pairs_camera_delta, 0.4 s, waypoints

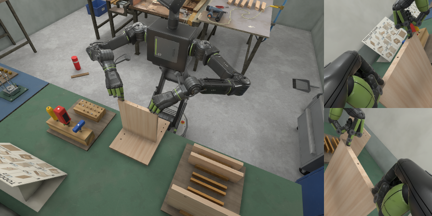R -202 -50 912, 14 85 50, 34 44 -83, 0, tips 21 44 80, 17 49 125, 6 43 75, -10 40 66, -22 39 60. L -42 13 871, -43 63 65, 84 1 55, 0, tips 21 -44 81, 17 -52 126, 6 -43 74, -10 -40 66, -22 -39 60. Base. Camera 1778, 6 -64 -77

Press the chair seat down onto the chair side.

R: position x=-4 y=+6 z=-1 rotation rx=+0.3 ry=+0.3 rz=-0.2 thumb thumb_x=+0 thumb_y=+0 thumb_z=+0 index index_x=+0 index_y=-2 index_z=-1 middle middle_x=+0 middle_y=+0 middle_z=+0 ring ring_x=+0 ring_y=+0 ring_z=+0 little little_x=+0 little_y=+0 little_z=+0 | L: position x=-6 y=+6 z=-3 rotation rx=+0.0 ry=-0.1 rz=+0.0 thumb thumb_x=+1 thumb_y=+0 thumb_z=+0 index index_x=+1 index_y=+4 index_z=-1 middle middle_x=+0 middle_y=+0 middle_z=+0 ring ring_x=+0 ring_y=+0 ring_z=+0 little little_x=+0 little_y=+0 little_z=+1 | base forward=+0 left=+0 turn_left=-0.1
